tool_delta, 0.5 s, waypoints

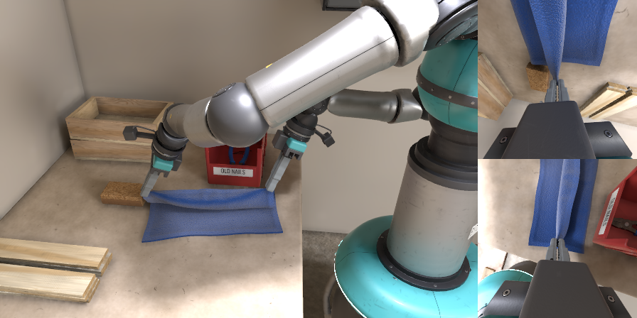R 75 569 782, -38 92 -12, -11 8 99, 3. L -222 565 758, -45 88 16, 9 22 -97, 3. Camera 647, 0 54 84, 100 0 0

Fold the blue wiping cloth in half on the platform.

R484459542503497500499 L513554528504500497499
